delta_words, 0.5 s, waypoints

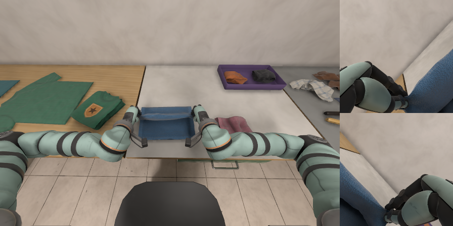R 107 414 290, -6 86 51, -9 -52 85, 0, tips 12 32 105, 19 43 106, 3 41 106. L -138 414 286, 3 86 52, -4 52 -85, 0, tips 13 -33 105, 18 -44 106, 3 -41 105. Base. Head 0 45. Camera 1328, 0 81 58, 100 0 0

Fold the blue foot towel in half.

R right 2 down 37 near 34 tipaway 2t506543472i494470480m502486491 L right 2 down 37 near 33 tipaway 2 open 1t507459472i496529482m501515490 B500500500 E500500
